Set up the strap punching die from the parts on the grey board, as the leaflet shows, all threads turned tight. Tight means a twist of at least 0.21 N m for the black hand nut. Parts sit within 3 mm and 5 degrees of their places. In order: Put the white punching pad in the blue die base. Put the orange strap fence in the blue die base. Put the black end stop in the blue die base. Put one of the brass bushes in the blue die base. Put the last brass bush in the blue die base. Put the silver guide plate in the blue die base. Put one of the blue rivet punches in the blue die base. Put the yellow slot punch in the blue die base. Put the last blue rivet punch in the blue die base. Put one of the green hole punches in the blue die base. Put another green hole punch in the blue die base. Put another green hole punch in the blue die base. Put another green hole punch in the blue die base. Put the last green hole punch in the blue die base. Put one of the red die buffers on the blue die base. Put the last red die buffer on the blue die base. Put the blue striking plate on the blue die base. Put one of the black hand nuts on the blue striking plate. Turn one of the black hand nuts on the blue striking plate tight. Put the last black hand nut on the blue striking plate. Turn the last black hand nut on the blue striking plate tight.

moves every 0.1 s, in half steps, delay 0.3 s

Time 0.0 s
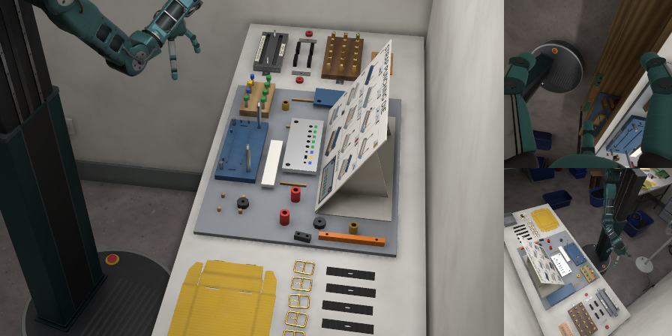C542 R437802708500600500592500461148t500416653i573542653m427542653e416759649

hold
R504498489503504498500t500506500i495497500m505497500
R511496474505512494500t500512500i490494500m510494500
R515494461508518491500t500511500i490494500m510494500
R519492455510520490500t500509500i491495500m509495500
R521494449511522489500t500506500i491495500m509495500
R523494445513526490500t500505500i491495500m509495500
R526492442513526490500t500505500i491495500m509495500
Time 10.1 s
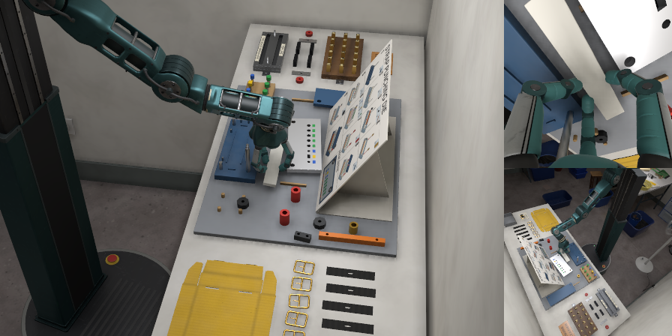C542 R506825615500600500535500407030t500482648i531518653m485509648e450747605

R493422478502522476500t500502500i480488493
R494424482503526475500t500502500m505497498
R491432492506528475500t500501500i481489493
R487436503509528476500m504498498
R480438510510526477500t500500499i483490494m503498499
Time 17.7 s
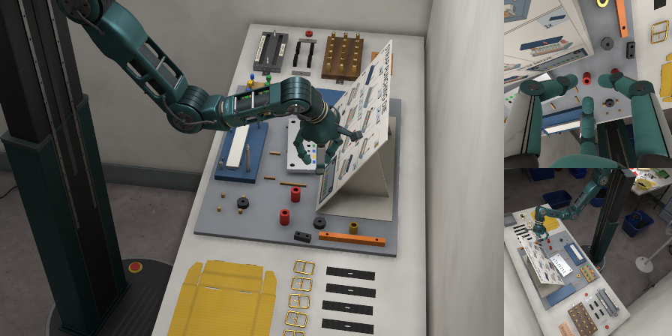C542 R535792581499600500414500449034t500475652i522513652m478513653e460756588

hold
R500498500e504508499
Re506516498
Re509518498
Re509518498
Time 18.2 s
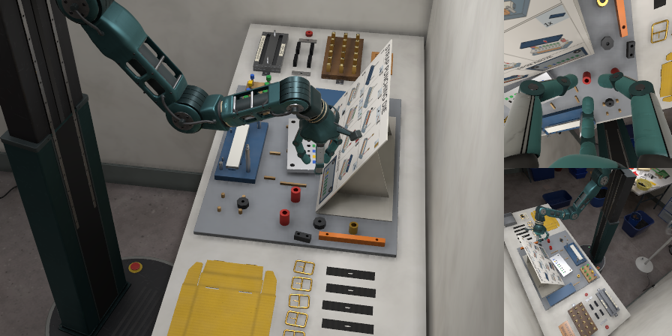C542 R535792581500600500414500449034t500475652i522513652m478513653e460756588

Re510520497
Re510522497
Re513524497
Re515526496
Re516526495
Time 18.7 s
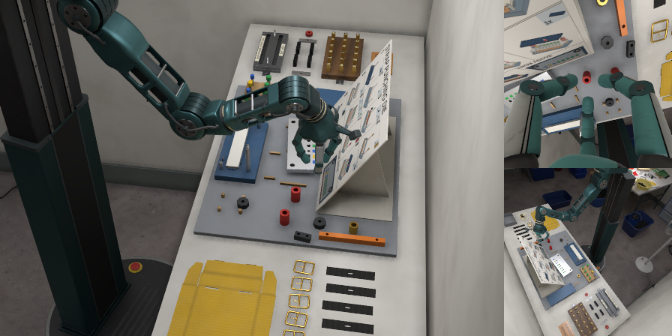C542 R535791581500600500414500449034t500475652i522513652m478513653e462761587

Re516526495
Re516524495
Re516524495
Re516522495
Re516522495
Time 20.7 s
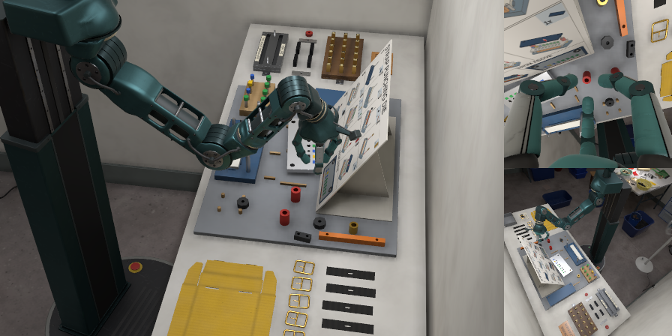C542 R535791581500600500414500449034t500475652i522513652m478513653e476782583

R512500450500506500500
R518500428500510500500
R521502416500512500500
R530512417499512498500
R540524427499512498500
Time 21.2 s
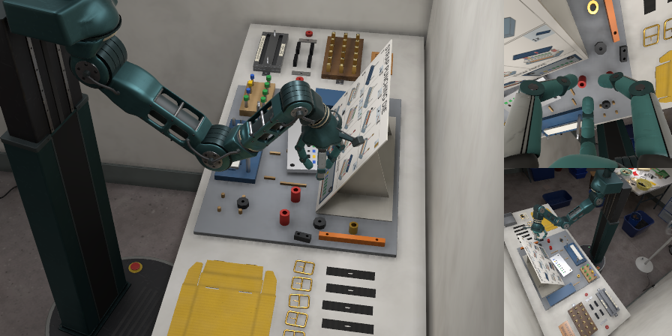C542 R537791574500600500413500452034t500475652i522513652m478513653e476780581

R551542448499510498500
R560556469499508498500
R557566486499506498500
R550566497499506498500
R533556500
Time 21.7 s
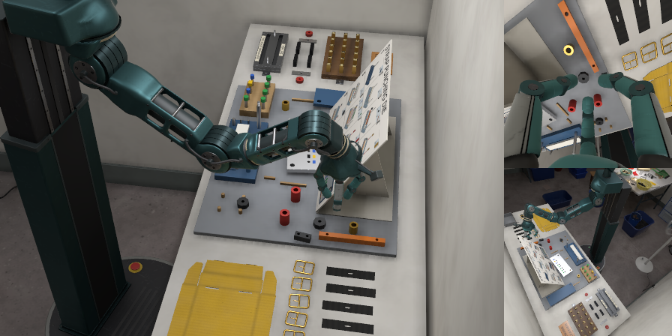C542 R547799555499600500408499461034t500475652i522513652m478513653e478773571

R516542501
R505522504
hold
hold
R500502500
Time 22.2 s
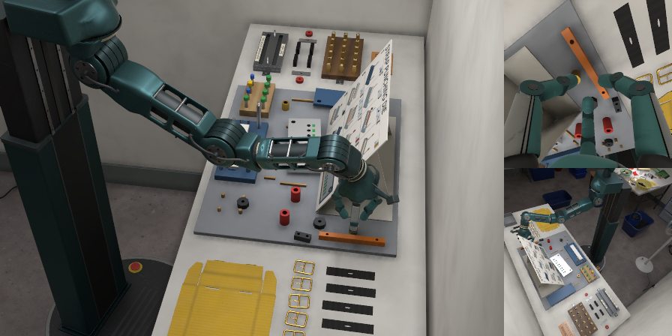C542 R556813553499600500406499465034t500475652i522513652m478513653e481768572

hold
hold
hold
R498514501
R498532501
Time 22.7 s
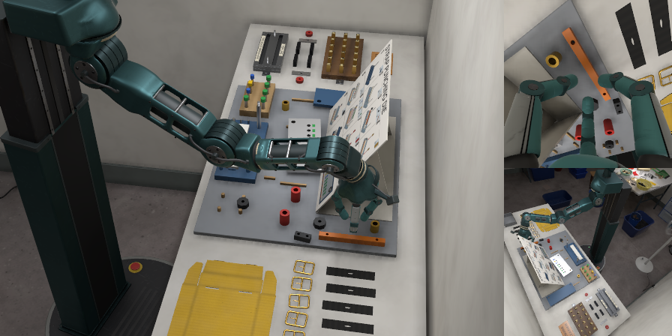C542 R557813553500600500407500464034t500475652i522513652m478513653e480769572

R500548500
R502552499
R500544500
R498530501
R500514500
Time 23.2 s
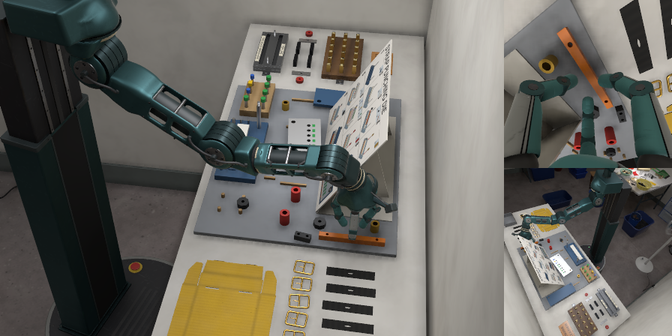C542 R557821553500600500407500464034t500475652i522513652m478513653e480770572

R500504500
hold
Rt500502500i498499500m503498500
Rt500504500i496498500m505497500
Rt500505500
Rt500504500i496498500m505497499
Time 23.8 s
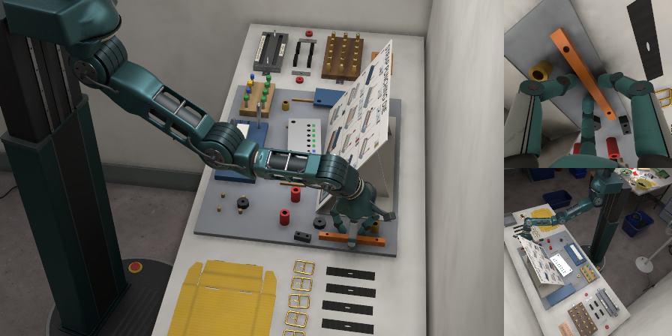C542 R556827553500600500407500464034t500475652i522513652m478513653e479771572

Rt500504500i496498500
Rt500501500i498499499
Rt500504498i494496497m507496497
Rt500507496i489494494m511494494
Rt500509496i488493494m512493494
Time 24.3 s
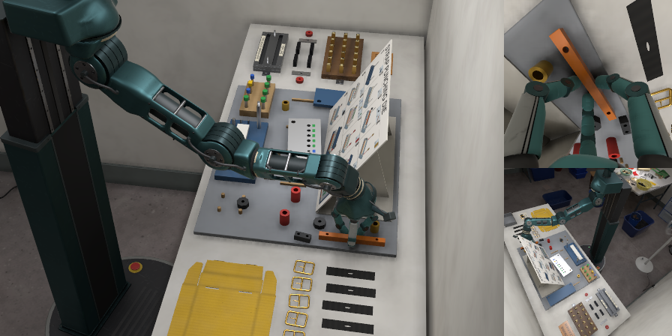C542 R556827553500600500407500464021t500481652i517510653m484509652e479771572

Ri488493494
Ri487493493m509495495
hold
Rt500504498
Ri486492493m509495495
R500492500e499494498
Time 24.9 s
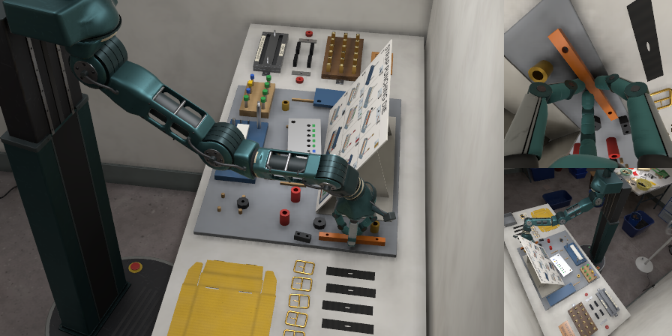C542 R556827553500600500407500464013t500487650i517510652m490506650e479771572

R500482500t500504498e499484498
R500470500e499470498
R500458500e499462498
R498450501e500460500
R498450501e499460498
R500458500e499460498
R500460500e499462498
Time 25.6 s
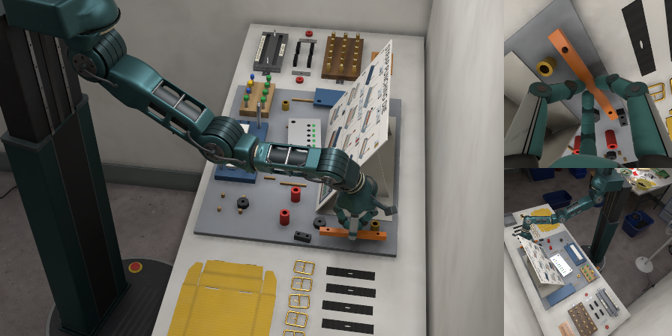C542 R557820553500600500407500464013t500487649i517510652m490506650e479766572

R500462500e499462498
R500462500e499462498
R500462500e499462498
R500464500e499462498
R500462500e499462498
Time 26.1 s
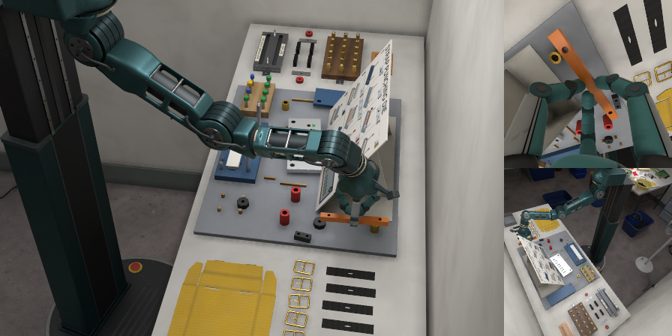C542 R556808554500600500407500464013t500487649i517510652m490506650e479755572

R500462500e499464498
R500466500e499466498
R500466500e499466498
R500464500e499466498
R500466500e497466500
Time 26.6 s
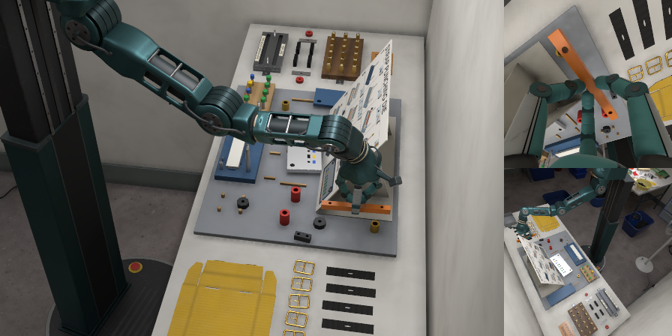C542 R557798553500600500407500464013t500487649i517510652m490506650e479745572

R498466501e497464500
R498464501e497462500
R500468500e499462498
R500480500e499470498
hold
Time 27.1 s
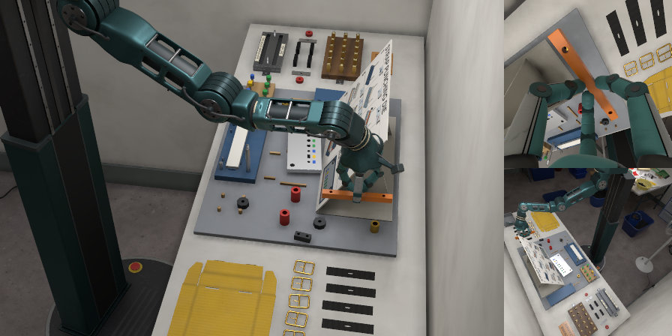C542 R556789554500600500407500464013t500487649i517510652m490506650e479735572

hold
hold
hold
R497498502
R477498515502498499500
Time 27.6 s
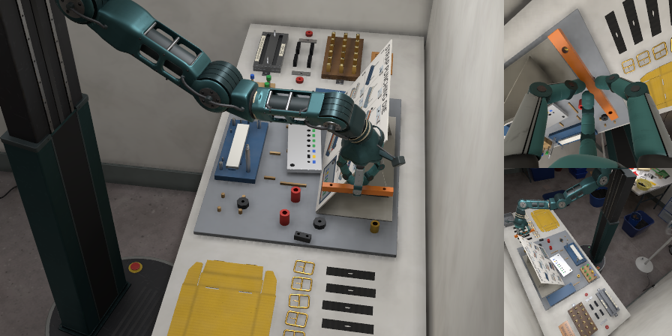C542 R556784554500600500407500464013t500487649i517510652m490506650e479729572

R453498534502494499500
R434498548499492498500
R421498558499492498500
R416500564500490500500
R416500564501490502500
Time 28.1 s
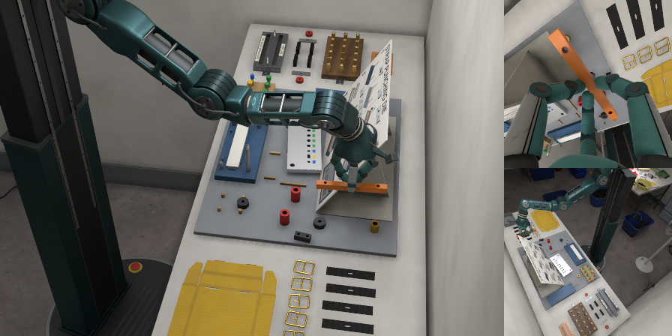C542 R552784557501600501407501463013t500487649i517510652m490506650e474738575

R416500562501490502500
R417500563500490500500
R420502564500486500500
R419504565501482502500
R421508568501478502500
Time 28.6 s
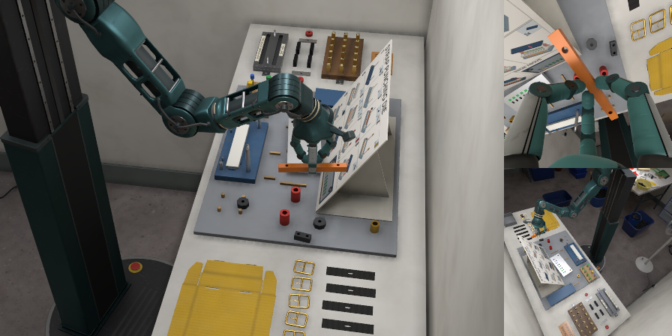C542 R529784574502600500411502455013t500487649i517510652m490506650e457758585

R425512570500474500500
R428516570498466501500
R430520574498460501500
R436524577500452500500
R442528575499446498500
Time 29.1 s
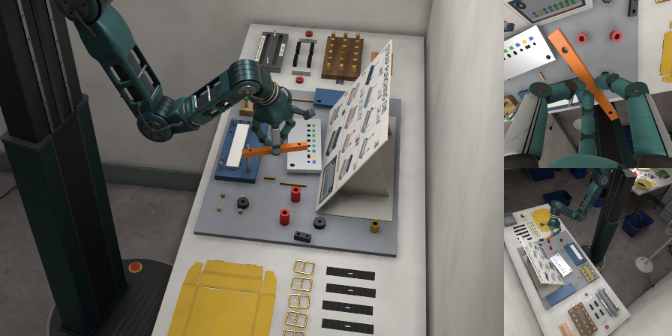C542 R508786592504600500420503440013t500487649i517510652m490506650e440768594

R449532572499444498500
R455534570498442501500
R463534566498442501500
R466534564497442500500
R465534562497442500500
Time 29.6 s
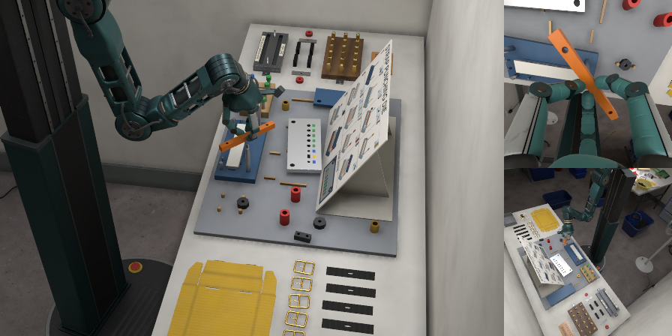C542 R491793612505600499456501410013t500487649i517510652m490506650e425772600

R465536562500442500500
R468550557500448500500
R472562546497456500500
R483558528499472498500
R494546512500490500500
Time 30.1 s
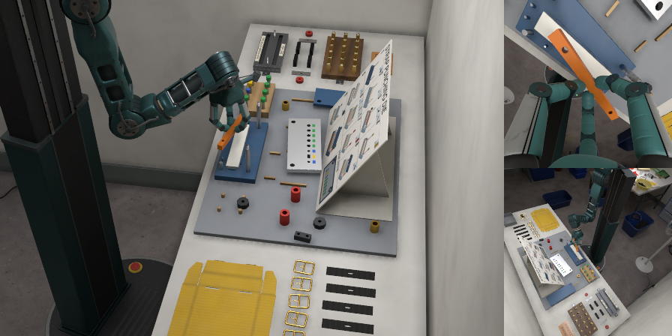C542 R481803630506600499511499401013t500487649i517510652m490506650e420773603

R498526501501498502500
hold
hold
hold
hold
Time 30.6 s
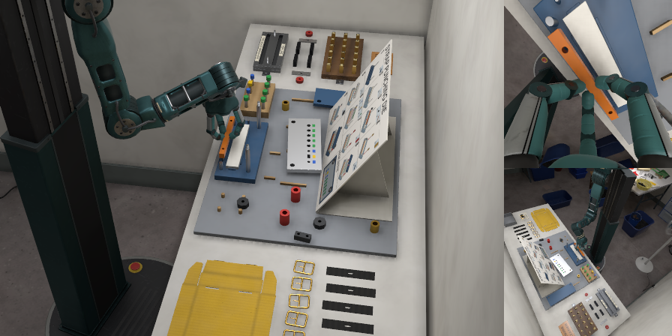C542 R477816637506600499533497406013t500487649i517510652m490506650e417773603

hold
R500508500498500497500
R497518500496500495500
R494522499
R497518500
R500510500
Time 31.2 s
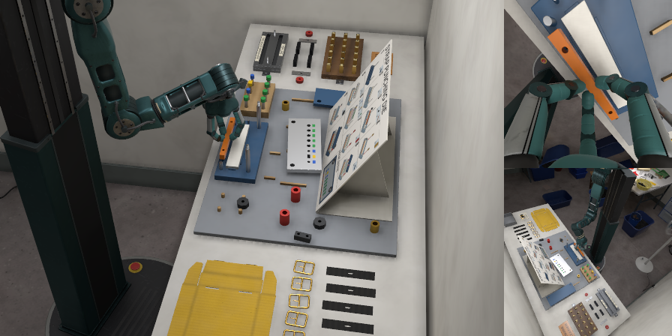C542 R477818637507600498532496405013t500487649i517510652m490506650e417773603

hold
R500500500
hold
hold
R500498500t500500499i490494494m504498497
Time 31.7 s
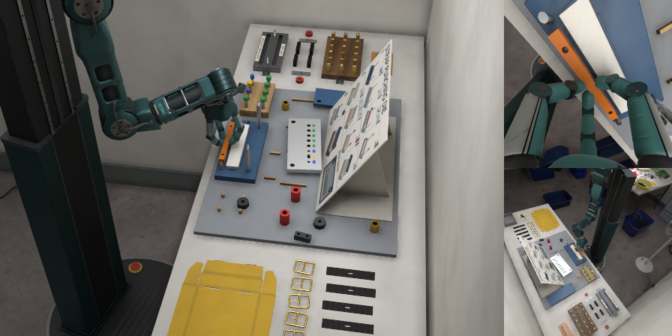C542 R476821637508600498532496405013t500487649i517510652m490506650e415774603

R500496500t500494502i498499498m495503501
Rt500489503i503502500m489506503
Rt500489503i504502501m488507503
R500498500t500492502i504502501m490506502
Rt500497501i502501501m496502501
hold
Rt500501500m501499500
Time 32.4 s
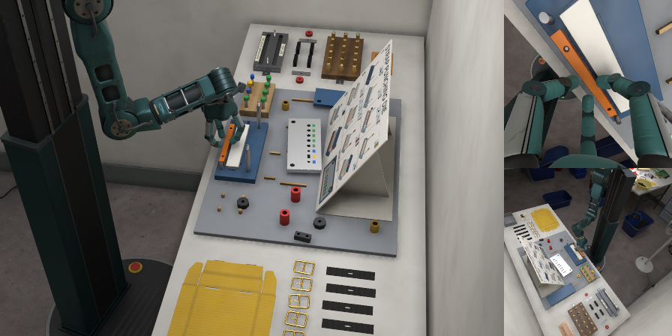C542 R476820637508600498532496405029t500476652i520511652m480511652e415774603

R502496499t500503500i499499500m502499500
R512478496500504500500t500504498i495497498m504498498
R526458491500508500500t500501500i499499500m502499500
R550456479501516502500
R574464471503522500500t500499501
R589468465503526500500
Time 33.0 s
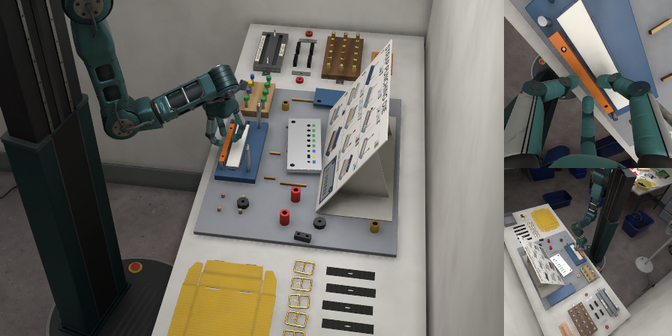C542 R478817636508600498530496405028t500478652i519511652m480511652e416774603

R590468459501530502500
R587470449501532502500
R578474438503534500500
R566480422503536500500
R552486410501538502500
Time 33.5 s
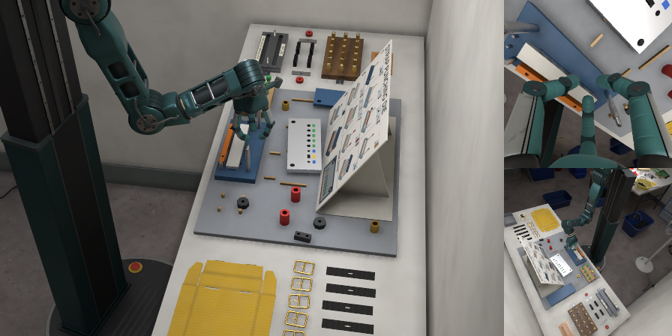C542 R499807627506600498507498400029t500477653i520511653m480511653e433771604

R537492404501538502500
R529496400501536502500
R522498397501536502500
R521498396500536500500
R521500396500536500500
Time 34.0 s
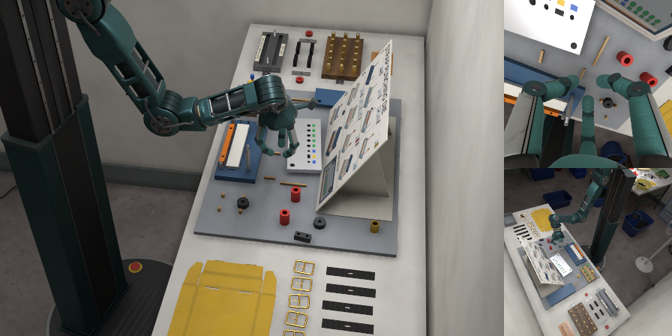C542 R514803603503600499473500404029t500477653i520511653m480511653e445766597

R522500397501536502500
R522500397500536503500
R521502399498536501500
R519518407498532501500
R516536422500528500500
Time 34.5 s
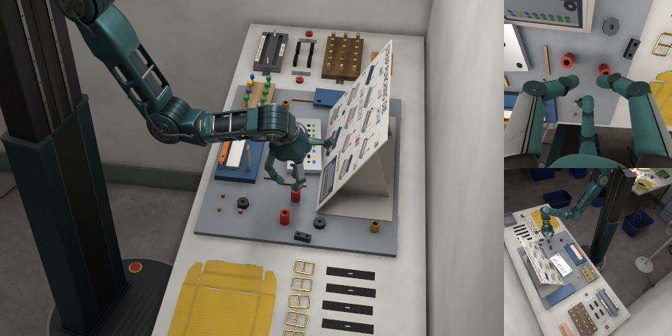C542 R520803575502600500442501419029t500477653i520511653m480511653e449763586

R509544453500518500500
R504542482
R502526496
hold
hold
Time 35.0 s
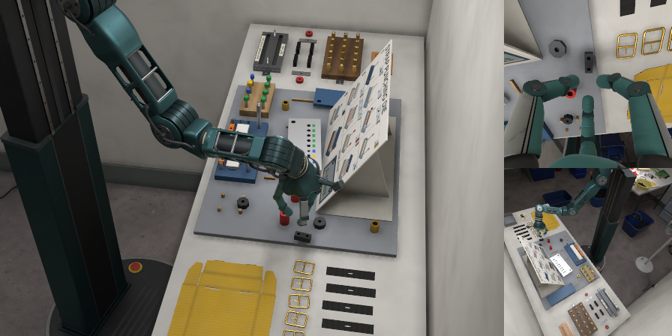C542 R524811555500600501424500435029t500477653i520511653m481511653e453758576

hold
R501516502
R502534503
R501548502500498500500
R503554500
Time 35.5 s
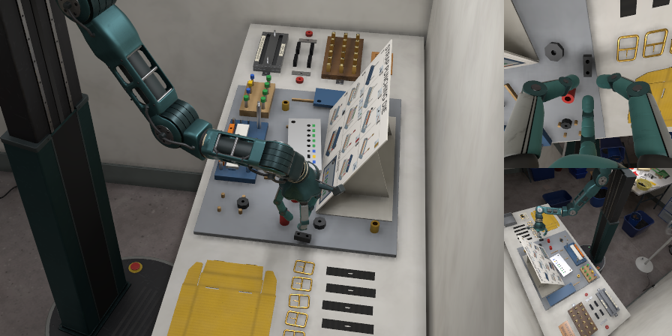C542 R524813555500600500424500435029t500477653i520511653m481511653e453758576

R502546499
R500532500
R499514498
R500504500
R498500501
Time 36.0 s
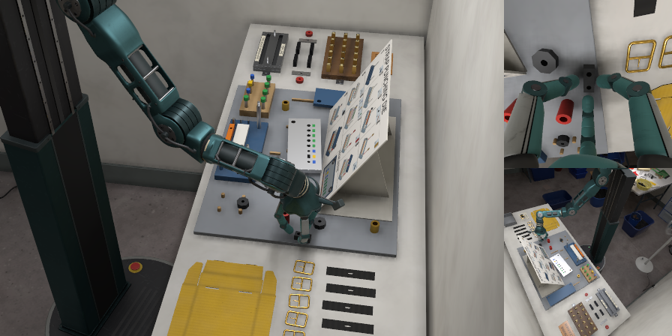C542 R524826555500600500425500434029t500477653i520511653m481511653e454756576

Rt500503500i497498500m503499500
Rt500506500i495497500m504497500
hold
Rt500505500i496497500m505497500
Rt500504498i494497497m506497497
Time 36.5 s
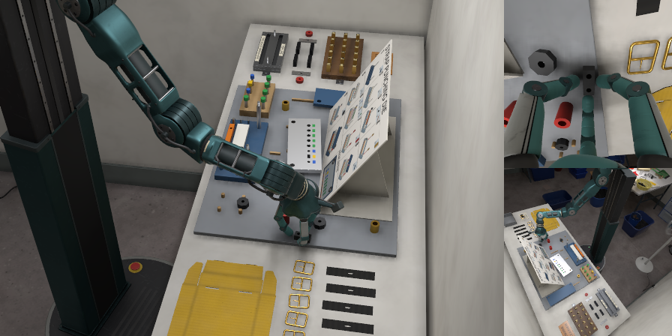C542 R524827555500600500424500434026t500478653i519511653m482511653e454756576

Rt500508496i489494494m510494495
Rt500511495i486492492m513493493
Rt500511495
Ri486492492m512493493
hold
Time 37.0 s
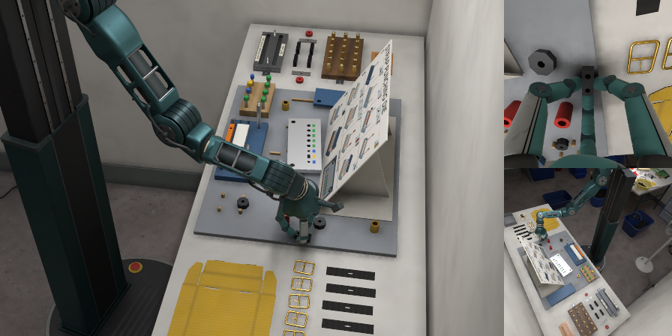C542 R524827555500600500424500434015t500483652i514508652m487508652e454757576

hold
R494472509t500511495
R486446521500498500500
R468438540
R454436558500496500500i487491492
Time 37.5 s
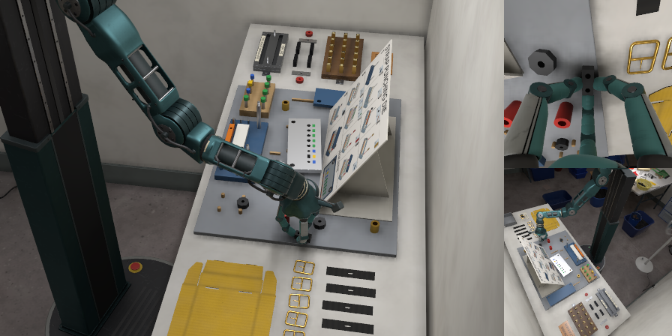C542 R524826555500600500424500434014t500484652i514508652m487507651e454757576

R448436570t500511494i487491492
R448438573501496502500i487491492
R450442579
R452448582501496502500
R455458590501494502500
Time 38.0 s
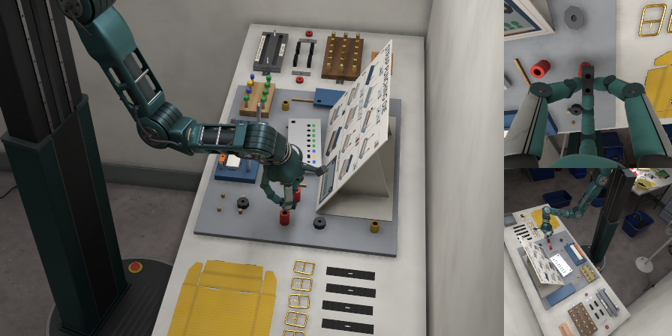C542 R514809569501600500426501432014t500484652i514508652m487507651e443765584

R459466597503494500500t500511495i487491492m511493494
R465476602503496500500i487491492m511493494
R472486605501496502500i487491492m511493494
R476494607501494502500i487491493m511493494
R479500607503494500500i487491493m511493494
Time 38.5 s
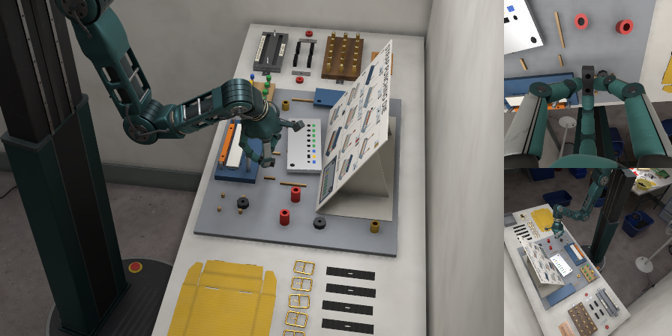C542 R501796593501600500429501429014t500484652i514508652m487507651e433770594

R479500607503496500500i487491492m511493494
R479500607502496499500i487490492m510493494
R479500607502494499500i487490492
R479500607503494500500i487490492
R479500607503494500500i487490492m510493494
